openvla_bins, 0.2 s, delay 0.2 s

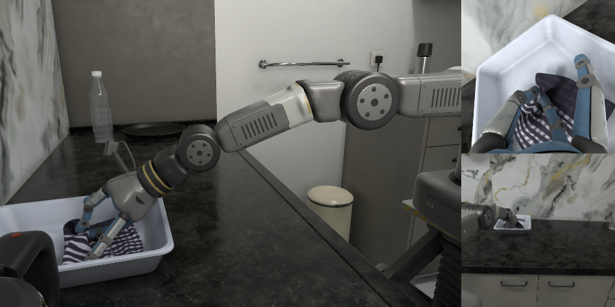R -236 123 560, -81 58 7, 51 64 57, 1, tips 0 -6 125, 75 0 122, 0 9 124, -85 0 118. Camera 1134, -1 -96 -28

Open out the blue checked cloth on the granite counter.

133 107 126 129 132 116 0 128 128 128 128 128 128 128 128 128 128 128 128
